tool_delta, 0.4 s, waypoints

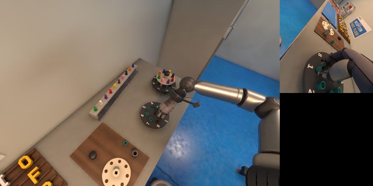R 163 567 296, -4 100 -2, -82 -4 -58, 8, tips 13 29 104, 19 50 105, 4 50 105, -8 36 47. Base. Camera 630, 6 79 61, 100 -8 0

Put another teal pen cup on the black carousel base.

R500500507500500500492t501508498i499495498m501496498r500500500
